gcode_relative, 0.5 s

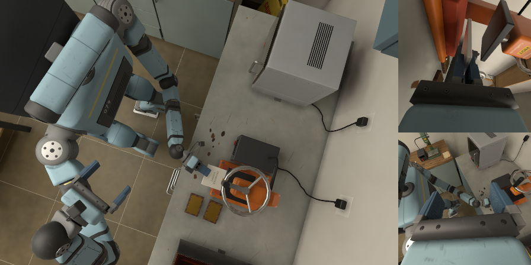R 351 -271 604, 29 89 -37, 95 -30 2, 94. L 603 -189 86, 96 -27 -13, 14 0 99, 8. Camera 547 -160 1207, -3 12 -99, 95 33 1

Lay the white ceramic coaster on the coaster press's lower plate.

T2 G91 G1 X48.8 Y-0.3 Z-16.7 A0.0 B0.0 C0.0 S45.6
